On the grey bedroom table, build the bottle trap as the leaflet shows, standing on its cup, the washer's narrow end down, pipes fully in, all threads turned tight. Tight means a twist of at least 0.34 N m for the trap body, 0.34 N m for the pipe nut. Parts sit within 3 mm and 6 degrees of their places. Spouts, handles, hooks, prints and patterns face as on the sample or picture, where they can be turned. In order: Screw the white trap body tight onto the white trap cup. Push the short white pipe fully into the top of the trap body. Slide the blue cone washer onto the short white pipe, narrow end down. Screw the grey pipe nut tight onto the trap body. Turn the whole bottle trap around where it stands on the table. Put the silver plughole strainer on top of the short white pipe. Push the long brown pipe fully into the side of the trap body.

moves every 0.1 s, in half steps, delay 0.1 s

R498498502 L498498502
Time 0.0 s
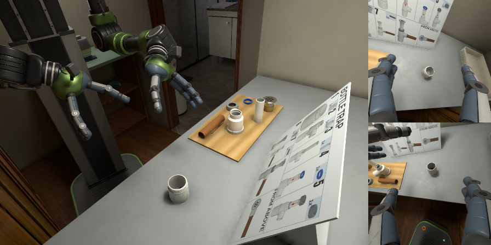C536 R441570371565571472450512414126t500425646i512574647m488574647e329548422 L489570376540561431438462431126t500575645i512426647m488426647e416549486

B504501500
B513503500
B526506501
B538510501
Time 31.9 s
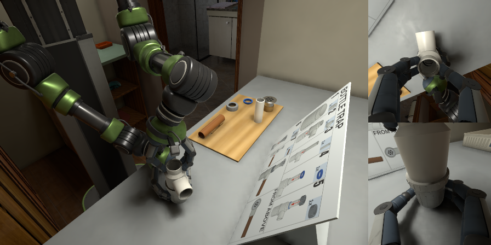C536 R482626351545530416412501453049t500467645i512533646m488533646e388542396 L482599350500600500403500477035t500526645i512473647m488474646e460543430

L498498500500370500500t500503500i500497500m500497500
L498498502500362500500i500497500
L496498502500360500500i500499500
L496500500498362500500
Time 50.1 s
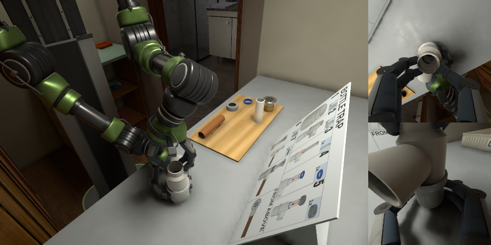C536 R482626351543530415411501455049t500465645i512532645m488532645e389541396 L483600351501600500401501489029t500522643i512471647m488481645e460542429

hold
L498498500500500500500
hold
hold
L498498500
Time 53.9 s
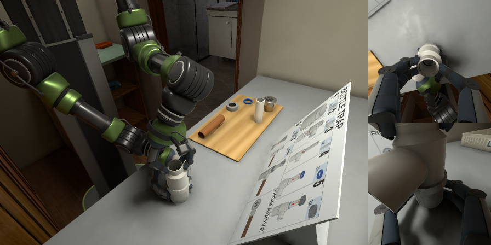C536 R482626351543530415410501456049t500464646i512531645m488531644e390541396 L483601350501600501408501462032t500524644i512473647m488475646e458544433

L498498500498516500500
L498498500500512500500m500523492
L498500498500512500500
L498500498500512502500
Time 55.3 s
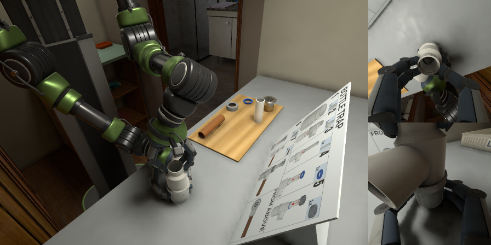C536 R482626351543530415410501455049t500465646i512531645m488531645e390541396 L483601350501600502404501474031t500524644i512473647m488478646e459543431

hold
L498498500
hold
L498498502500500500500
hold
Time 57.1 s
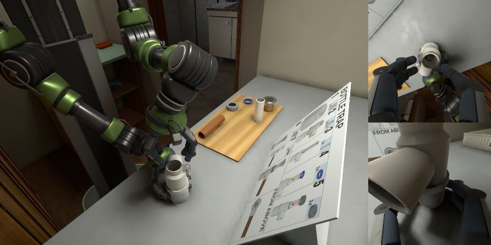C536 R482626351544530416411501454049t500467645i512533646m488534646e389541396 L484592351501600499404501474050t500534645i512466647m488468646e459543432

L568488590485480489500
L579502602481476485500
L583510606481476485500
L583516606481474483500
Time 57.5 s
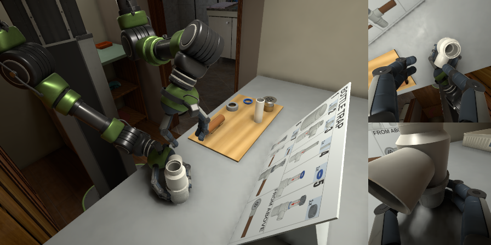C536 R482626351544530416411501454049t500467645i512533646m488534646e389542396 L494588364507599490407503463052t500535646i512466646m488466647e456547445

L581518604481474485500
L581518604481474483500
L581518604481476483500
L581516604481476483500
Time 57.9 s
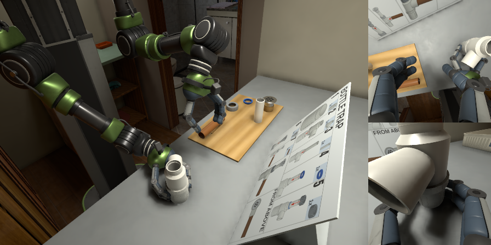C536 R482626351544530416411501454049t500467645i512533646m488534646e389541396 L509591382518596480414506449052t500535646i512466646m488466647e448549457

L581518604481474485500
L581518604481474485500
L583518604481474483500
L581518604481474483500
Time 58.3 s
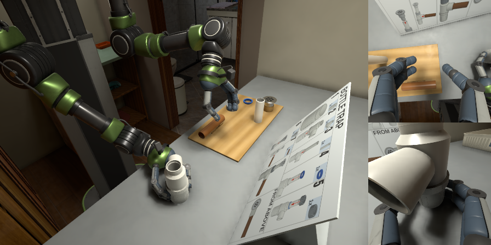C536 R482626351544530416411501454049t500467645i512533646m488534646e389541396 L524594400530591472423506436052t500535646i512466646m488466647e442549461

L583518604481474483500
L581518604481474485500
L581518602483474485500
L575516594483476485500
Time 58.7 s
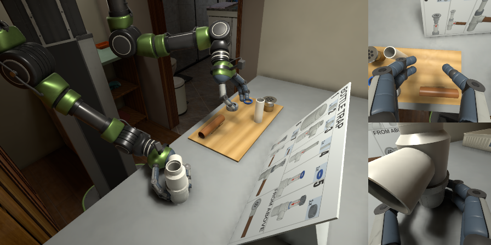C536 R482626351544530416411501454049t500467645i512533646m488534646e389541396 L539597418543584467435503425052t500535646i512466646m488466647e441549460

L566518579487480487500
L549518555490486492500
L535516530494490494500
L517510511
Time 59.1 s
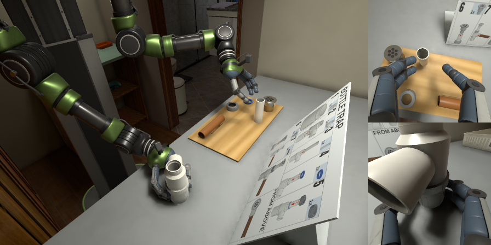C536 R482626351544530416411501454049t500467645i512533646m488534646e389541396 L552600432553578465444500417052t500535646i512466646m488466647e446549460

hold
hold
hold
hold
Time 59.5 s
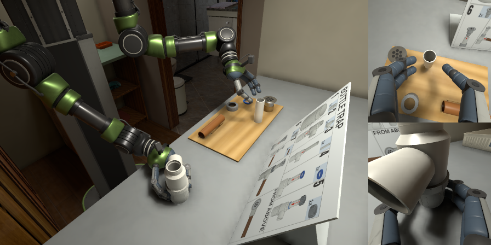C536 R482626351544530416411501454049t500467645i512533646m488534646e389541396 L554602434555576466446500416052t500535646i512466646m488466647e448549460

hold
L500504498
L504510494500502500500
L510520491
L517526487
L519528487
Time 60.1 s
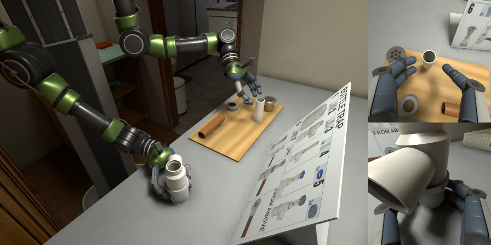C536 R482626351544530416411501454049t500467645i512533646m488534646e389541396 L555604433554577465446500416052t500535646i512466646m488466647e449549460

L521526487t500496500i500504500m500505500
L515522489t500495500i500505500
L512518491t500495500m500505500
Lt500495500i500505500m500506500
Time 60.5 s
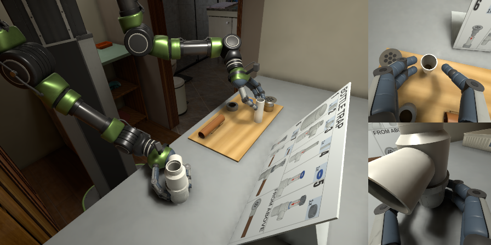C536 R482626351544530416411501454049t500467645i512533646m488534646e389541396 L559609430554577465446500416047t500532646i512468646m488468647e453548461

Lt500495500i500505500m500506500
Lt500495500i500505500m500506500
Lt500495500i500505500m500506500
Lt500495500i500505500m500506500
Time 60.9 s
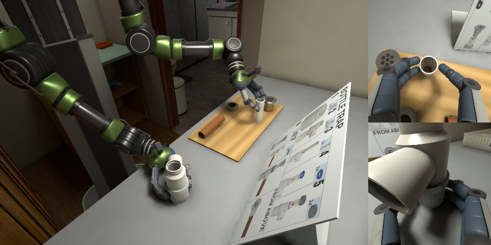C536 R482626351544530416411501454049t500467645i512533646m488534646e389542396 L560610430554577465446500416035t500526646i512474646m488475647e455548460

Lt500495500i500505500m500506500
Lt500495500i500505500m500506500
Lt500500499i500505500m500501499
Lt500497499i500501500m500504499
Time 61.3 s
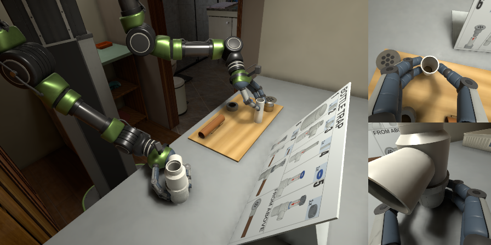C536 R482626351544530416411501454049t500467645i512533646m488534646e389541396 L560610430554577465446500416026t500522646i512479647m488479648e455548460

Lt500492497i500504498m500507497
Lt500486496i500507498m500511497
L498496500t500485495i500509497m500512496
L498486500
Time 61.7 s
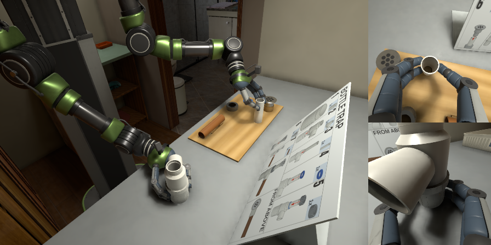C536 R482626351544530416411501454049t500467645i512533646m488534646e389541396 L560610430554577465446500416025t500521645i512480646m488479647e455548460

L498472500
L496450500t500487496
L492434496
L477426479498504500500
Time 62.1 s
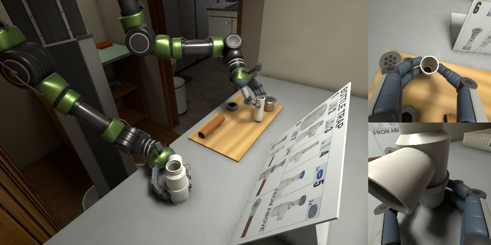C536 R482626351544530416411501454049t500467645i512533646m488534646e389541396 L560606430554577465446500416024t500520645i512480646m488479647e454548460

L458430460500508500500
L435442437500512500500
L418452420500514500500
L409462407498516500500
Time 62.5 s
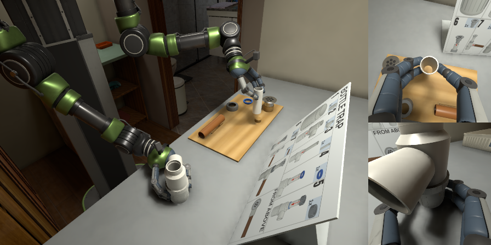C536 R482626351544530416411500454049t500467645i512533646m488534646e389541396 L554595424553577464443500418024t500520645i512480646m488479647e448549460

L405468405498516500500
L405474405500516500500
L405476405500516500500
L405476403500516500500
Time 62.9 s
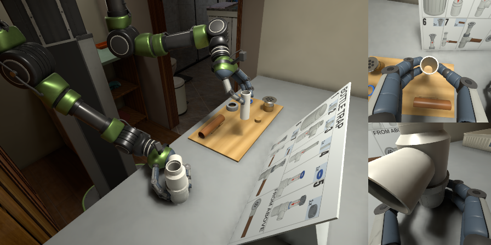C536 R482626351544530416411501454049t500467645i512533646m488534646e389541396 L538589408549577459436500423024t500520645i512480646m488479647e437549461

L405474403498518502500
L405474405498518502500
L405474405498518502500
L405476405498516500500
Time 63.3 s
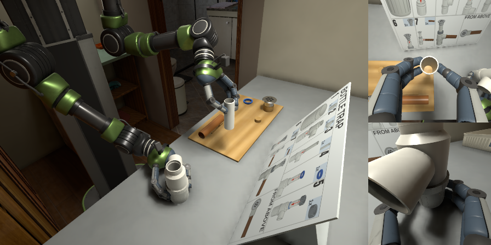C536 R482626351544530416411501454049t500467645i512533646m488534646e389541396 L522585391545577455429500430024t500520645i512480646m488479647e432548466

L405476403498516500500
L405476403500516500500
L405474403500518500500
L405474403498518500500
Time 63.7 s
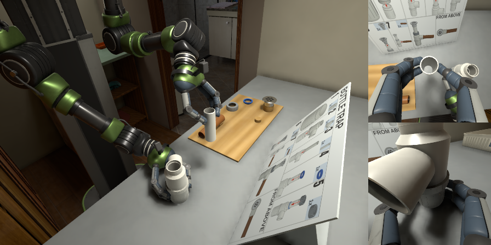C536 R482626351544530416411501454049t500467645i512533646m488534646e389541396 L506581374540577451423500437024t500520645i512480646m488479647e433548470

L405476407498518502500
L412480413498516502500
L424484424500514502500
L445496445t500488496i500510497
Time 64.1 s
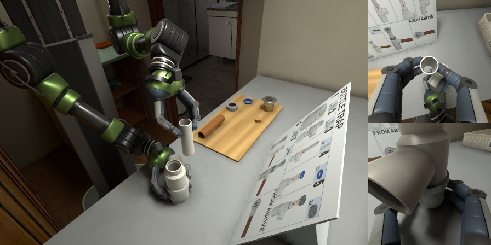C536 R482626351544530416411501454049t500467645i512533646m488534646e389541396 L490577358535577447417500445024t500520645i512480646m488479647e439548468

L466504466500506500500
L483508485
hold
hold
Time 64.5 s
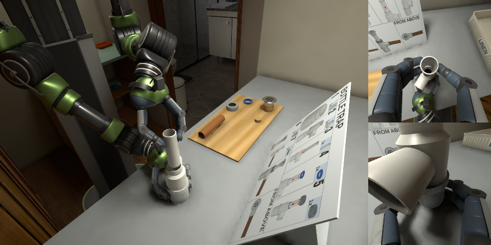C536 R482626351544530416411501454049t500467645i512533646m488534646e389541396 L483577350533578446414500448024t500520645i512480646m488479647e442549466

hold
L496506504
L494512508502500500500
L494518508
L496522506
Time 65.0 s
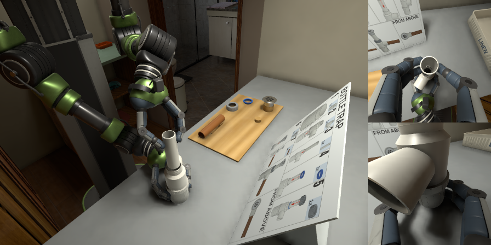C536 R482626351544530416411501454049t500467645i512533646m488534646e389541396 L482579350532578446414500449024t500520645i512480646m488479647e441549466

L498530502
L498538502
L498540502
L498538502
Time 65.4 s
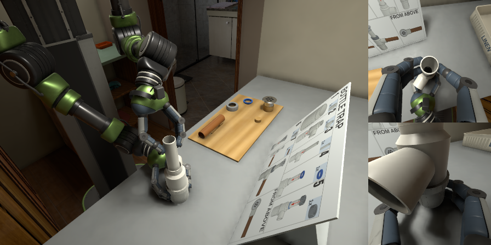C536 R482626351544530416411501454049t500467645i512533646m488534646e389541396 L482583351532578446414500449024t500520645i512480646m488479647e441549467

L498530500
L498520500
hold
hold
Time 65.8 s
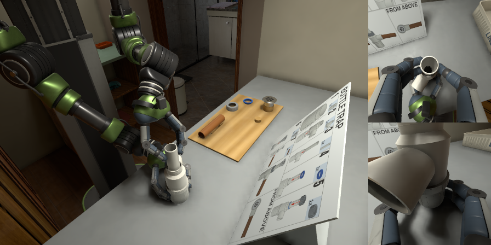C536 R482626351544530416411501454049t500467645i512533646m488534646e389541396 L482589351532578446414500449024t500520645i512480646m488479647e441549467

hold
L498502502500498500500t500494498i500505498m500506498
L496500502500496500500t500499500i500501500m500501500
L494492506t500501500i500498500m500498500
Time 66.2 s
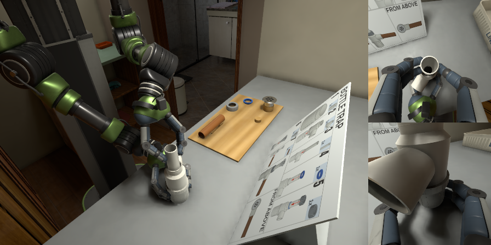C536 R482626351544530416411501454049t500467645i512533646m488534646e389541396 L482590351533578446414500448025t500521645i512480646m488479647e441549467

L489480513t500502500i500497500m500497500
L487460529500496500500t500504500i500496500m500496500
L488440547500494500500t500508500i500492500m500492500
L504428570502488498500t500510500i500489500m500491500
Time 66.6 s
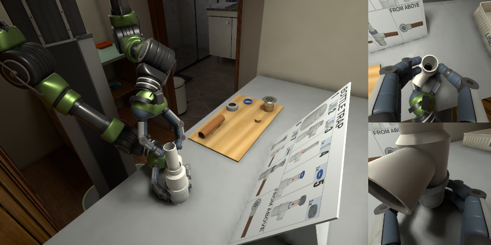C536 R482626351544530416411501454049t500467645i512533646m488534646e389541396 L481586354534578447416500446031t500524646i512476647m488476647e440548469

L526426585502480496500i500492500
L549432595504472494500i500496500
L563438597504468496500
L571444600506468496500
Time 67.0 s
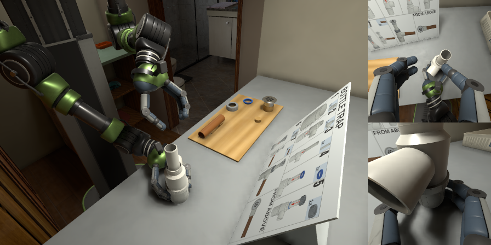C536 R482626351544530416411501454049t500467645i512533646m488534646e389541396 L486573368541578453423502437048t500533646i512467647m488468647e434547478

L575452600508468496500
L575460602510470499500
L577468604512470501500
L579478606514474505500
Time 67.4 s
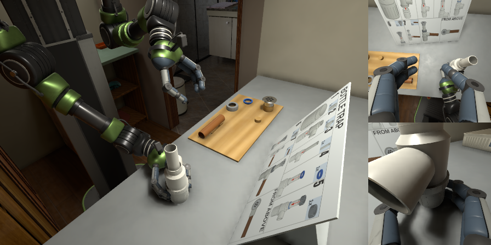C536 R482626351544530416411501454049t500467645i512533646m488534646e389541396 L501565388550580466437506423049t500533646i512467647m488468647e426545479

Rt500531489i500472491m500472492 L581488606516476507500
L583500606518478509500
L583510606517478511500
L581522604517480513500
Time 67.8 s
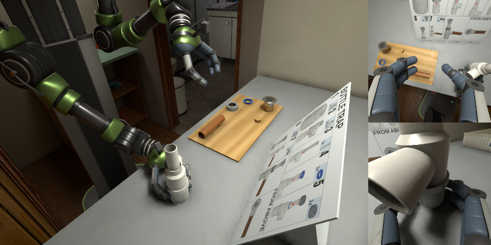C536 R482626351544530416411501454049t500467645i512533646m488534646e389541396 L513564404549584478446510416049t500533646i512467647m488468647e425546472

L581532604515480515500
L579544602513480515500
L577552600511480517500
L573560598509482516500
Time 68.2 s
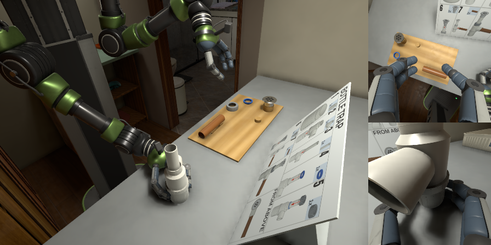C536 R482626351544530416411501454049t500467645i512533646m488534646e389541396 L527570422544590491455513412049t500533646i512467647m488468647e431548464

L571564594509484518500
L569570592507488520500
L568576588507488520500
L566580587505490522500
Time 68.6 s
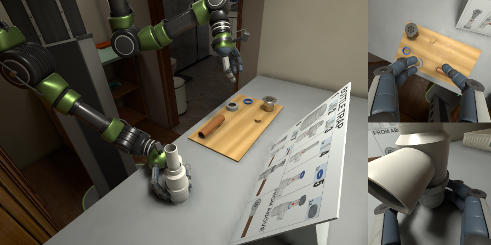C536 R482626351544530416411501454049t500467645i512533646m488534646e389541396 L541583440532595499462511408049t500533646i512467647m488468647e446549460

L564584583503490522500
L562586581501492524500
L558590579501494524500
L554594573501496524500
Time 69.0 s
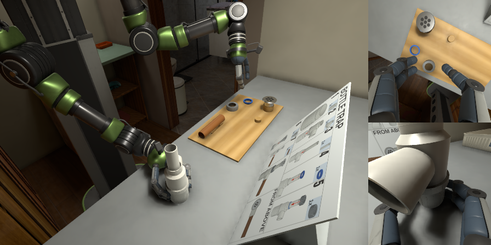C536 R482626351544530416411500454049t500467645i512533646m488534646e389541396 L550597453519598501465508407049t500533646i512467647m488468647e458548461

L549598567499496524500
L537594552499498522500
L526584537497500518500
L513564521499504512500
